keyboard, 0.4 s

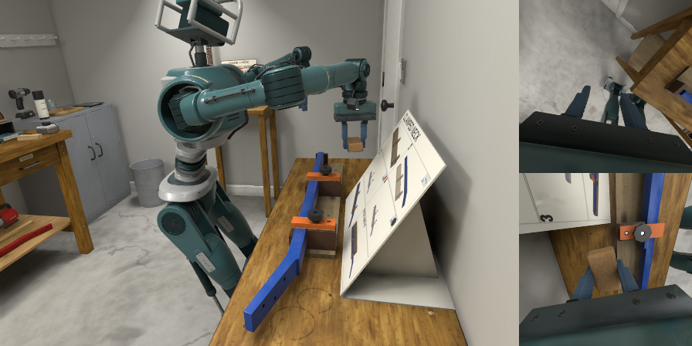R 255 305 1004, 0 100 0, -100 0 9, 39. L 163 277 1497, -1 100 0, 13 0 -99, 53. Base. Camera 1338, -2 35 94, 100 7 0

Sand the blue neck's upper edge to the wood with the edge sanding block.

R> a12 r11 w2 k1 q3 x39
